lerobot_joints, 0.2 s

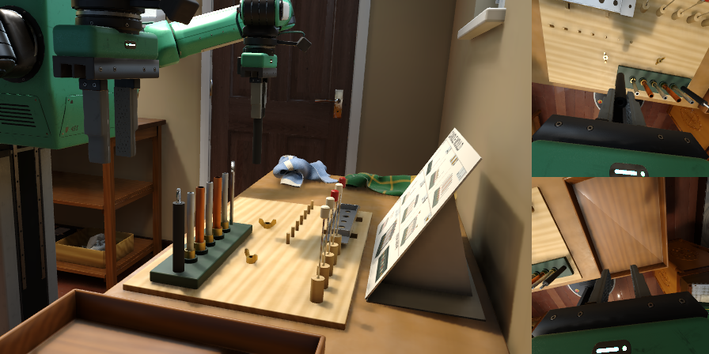R joints 114 80 -101 109 -82 100 -147, 485 -476 294, 0 0 -100, -6 -100 0, 34. L joints 111 31 -99 115 -73 85 -98, 477 77 289, 1 0 -100, 1 -100 0, 19. Torso joints 644. Base. Camera 778 -922 387, -26 94 -22, 96 28 4
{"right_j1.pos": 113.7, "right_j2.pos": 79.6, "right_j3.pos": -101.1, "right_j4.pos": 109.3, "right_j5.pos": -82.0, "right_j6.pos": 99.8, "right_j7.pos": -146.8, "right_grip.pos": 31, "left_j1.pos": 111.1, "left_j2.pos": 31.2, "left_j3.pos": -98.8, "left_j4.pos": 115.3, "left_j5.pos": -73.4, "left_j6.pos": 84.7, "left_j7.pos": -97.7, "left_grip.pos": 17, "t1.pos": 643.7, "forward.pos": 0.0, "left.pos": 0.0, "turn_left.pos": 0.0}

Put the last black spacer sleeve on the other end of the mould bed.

{"right_j1.pos": 113.7, "right_j2.pos": 79.5, "right_j3.pos": -101.1, "right_j4.pos": 109.2, "right_j5.pos": -82.0, "right_j6.pos": 99.8, "right_j7.pos": -146.8, "right_grip.pos": 31, "left_j1.pos": 113.5, "left_j2.pos": 30.2, "left_j3.pos": -97.6, "left_j4.pos": 119.6, "left_j5.pos": -70.4, "left_j6.pos": 84.3, "left_j7.pos": -92.7, "left_grip.pos": 0, "t1.pos": 643.5, "forward.pos": 0.0, "left.pos": 0.0, "turn_left.pos": 0.0}
